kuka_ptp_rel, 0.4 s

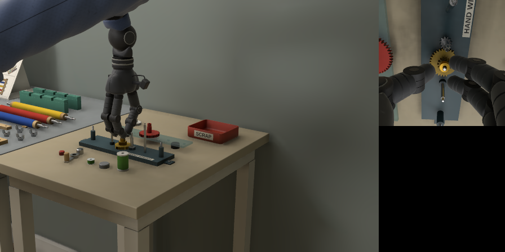R joints 121 29 -117 113 -69 20 -17, 694 -104 66, 0 0 -100, -99 -15 0, 17, tips 0 -20 177, 15 19 178, -15 19 178. Torso joints 548. Base. Camera -244 -1187 506, 72 64 -29, 67 -74 2

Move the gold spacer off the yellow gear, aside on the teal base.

PTP_REL {A1 -1.51, A2 -0.05, A3 -0.34, A4 0.21, A5 0.68, A6 -1.68, A7 -0.19}
GRIP(17.1)
